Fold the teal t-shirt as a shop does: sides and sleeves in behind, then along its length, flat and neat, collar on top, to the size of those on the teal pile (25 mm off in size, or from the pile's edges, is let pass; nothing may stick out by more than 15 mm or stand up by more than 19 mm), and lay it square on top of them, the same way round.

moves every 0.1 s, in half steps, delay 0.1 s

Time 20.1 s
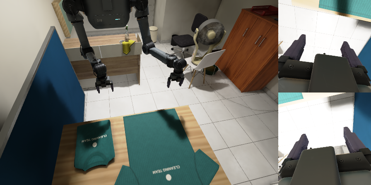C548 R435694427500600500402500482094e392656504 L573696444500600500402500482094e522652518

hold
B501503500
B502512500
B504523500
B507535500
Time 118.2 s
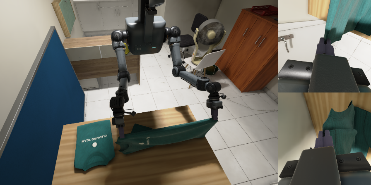C548 R474697334512577437486564576004e471682454 L628697365512577437486564575004e588685477

R500500500e470510502
Re469506500
R500500500e473502499
R500502500e486502501 L500502500
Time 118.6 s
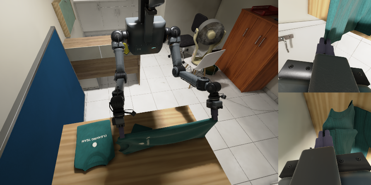C548 R474697334511577437486564576004e464684454 L628697365512577437486564575004e588685477

R500506500e496504501 L500506500
R500510500e498504502 L502510500
R498512500 L500514500
R498516500 L500518502
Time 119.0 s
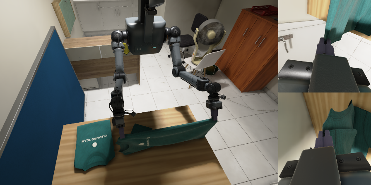C548 R474698334512577437486564576004e462684455 L628698365512577437486564575004e588686478

R498522502 L500520502
R500526502 L501524504
R500526502 L499528504
R499528504 L499528504
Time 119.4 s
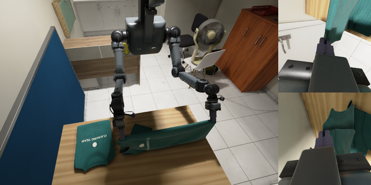C548 R474704335512577437486564576004e462686456 L628704365512577437486564575004e587687479

R499530504 L499528506
R499528504 L500528508
R499524506 L500526508
R498524509 L500522508
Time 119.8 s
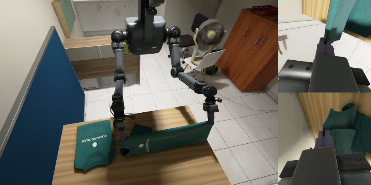C548 R474710336512577437486564576004e462688458 L627710367512577437486564575004e586690481

R498524511498500500500 L498522513
R497522515 L497522517498500500500
R496522519498500500500 L496522519
R494518522498500498500 L496520521498500498500
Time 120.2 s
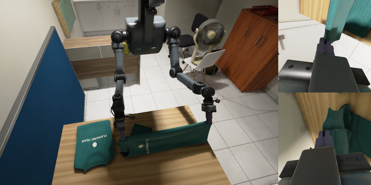C548 R473715339512577437486564575004e462692461 L627715370512576436486565575004e584693484

R495520526 L495520524
R495520527 L495520526
R495518527498500500500 L495518527
R495516526 L496518529498500500500e478518523
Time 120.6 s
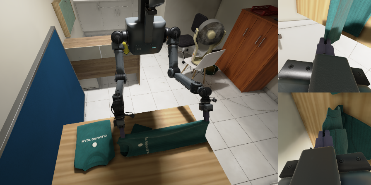C548 R472719345512576436486565575004e462697467 L626719375512576436487566574004e582698489

R493518528498500500500 L495518527
R493518528 L493518526498500498500
R495520527 L497520527
R495520526498500500500e493520528 L497520525
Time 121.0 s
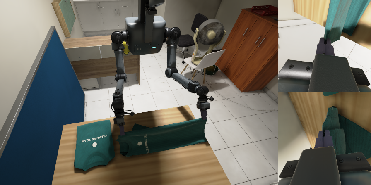C548 R471723351512575435486566574004e462702474 L625723381513575435487567573004e578702495

R495520524e491518526 L495518524498500500500
R494518522498500498500e495516526 L495520524
R494520522e499516527 L497520523
R497520523 L497520523
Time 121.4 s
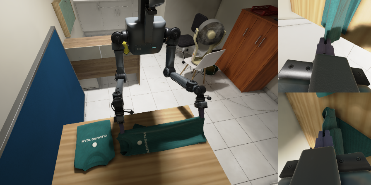C548 R470728356513574434487567573004e461706480 L624728387512574434487567573004e574706500

R497520523 L496520521498498498500
R496520521498500500500 L496520521
R495522524 L495520524498500500500
R495520524 L497520523
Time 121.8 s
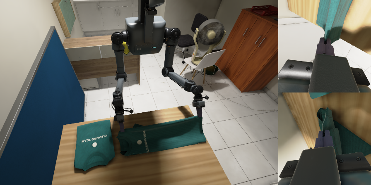C548 R469732361513574434487567573004e461709486 L623732392513573433487568572004e571708505

R497520523498500500500 L497522523
R496520521 L496520521
R494520522 L497520523498500498500e495510527
R495522524498500498500 L497518523e495510527
